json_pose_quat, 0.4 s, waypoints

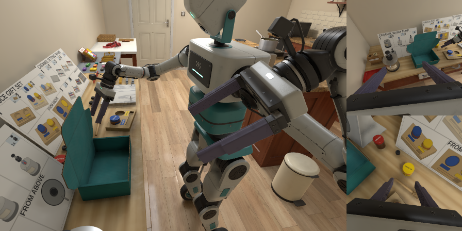R 589 -199 933, 45 20 -87, 38 -92 -1, 75. L 322 391 1234, 74 -24 -63, -27 -96 5, 128. Base. Camera 470 652 1450, -28 -80 -54, -95 30 4
{"right": {"position": [0.589, -0.199, 0.933], "rotation": [0.054, -0.948, -0.188, -0.250], "gripper": 0.075}, "left": {"position": [0.322, 0.391, 1.234], "rotation": [0.081, 0.895, -0.110, 0.424], "gripper": 0.128}, "base": [0.000, 0.000, 0.000]}

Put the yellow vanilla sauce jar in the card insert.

{"right": {"position": [0.662, -0.181, 0.933], "rotation": [0.050, -0.948, -0.189, -0.251], "gripper": 0.080}, "left": {"rotation": [0.082, 0.895, -0.110, 0.424]}}
